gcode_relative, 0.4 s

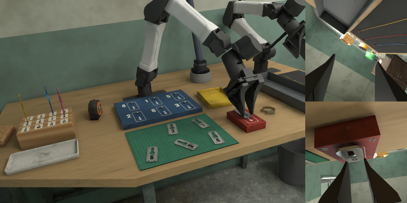R 444 -64 39, 71 0 -70, 0 100 0, 29. L 285 298 126, 83 -1 -55, -23 90 -36, 75. Camera 1044 -531 431, -88 23 -41, 30 95 -9

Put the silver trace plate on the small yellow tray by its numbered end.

T1 G91 G1 X-0.6 Y1.1 Z4.4 A0.2 B-0.7 C-0.1 S18.8
